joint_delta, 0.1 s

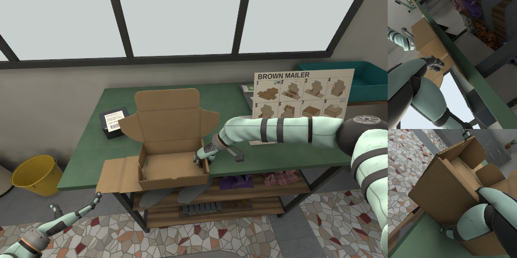R joints 71 50 -87 91 122 -44 -41, 454 -89 854, 0 0 -100, 0 100 0, 6, tips 13 30 104, 18 48 104, 3 49 105. L joints -23 22 14 111 121 -50 -154, 368 343 865, 98 10 -19, -11 99 -3, 81, tips 13 31 89, 18 -110 90, 4 -111 91. Torso joints 283. Base. Head -6 41. Camera 116 -8 1413, 69 -8 -72, -11 -99 1

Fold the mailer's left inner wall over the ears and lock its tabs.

R493497499492498501492494t501512496i499492498m500497499 L540431543411593373376500t500500500i500499499m500500500 B500500500
